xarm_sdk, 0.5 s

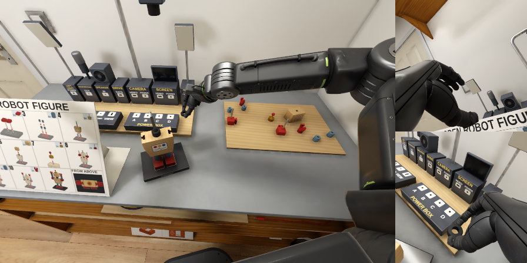R 544 -64 995, -2 42 -91, 100 7 1, 12, tips 13 21 105, 13 53 106, 6 37 57, -8 35 51, -18 34 46. L 460 362 1183, 78 -19 -59, -62 -13 -77, 50, tips 13 -8 104, 17 -71 106, 3 -70 105, -11 -71 102, -23 -72 92. Base. Head -12 48. Camera 130 -16 1353, 65 -14 -74, -21 -98 0
right.set_servo_cartesian([544.5, -63.9, 994.9, 179.6, -24.9, 94.2])
right.set_gripper_position(123)
right.move_thumb(13.1, 20.5, 104.9)
right.move_index(12.7, 52.8, 105.7)
right.move_middle(5.5, 36.7, 56.9)
right.move_ring(-8.1, 34.6, 50.8)
right.move_little(-17.6, 33.7, 45.8)
left.set_servo_cartesian([460.5, 362.2, 1183.2, -127.5, -12.6, -94.0])
left.set_gripper_position(523)
left.move_thumb(12.5, -8.1, 104.3)
left.move_index(17.4, -70.7, 105.6)
left.move_middle(3.2, -69.8, 104.8)
left.move_ring(-10.6, -70.7, 102.2)
left.move_little(-23.1, -72.0, 91.7)
base.move(0.0, 0.0, 0.0)
head.move(-12.4, 48.0)

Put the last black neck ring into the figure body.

right.set_servo_cartesian([485.5, 0.2, 1095.0, 180.0, -24.9, 107.6])
right.set_gripper_position(0)
right.move_thumb(13.2, 29.2, 103.0)
right.move_index(13.7, 44.8, 103.7)
right.move_middle(5.5, 36.7, 56.1)
right.move_ring(-8.9, 34.6, 50.0)
right.move_little(-17.6, 33.7, 44.8)
left.set_servo_cartesian([460.4, 362.4, 1183.0, -127.5, -12.5, -94.0])
left.move_thumb(12.5, -8.2, 104.2)
left.move_index(17.9, -70.8, 105.6)
left.move_middle(3.2, -70.3, 105.3)
left.move_ring(-10.6, -71.0, 102.2)
left.move_little(-23.2, -72.0, 91.8)
base.move(-0.1, -0.1, 0.0)
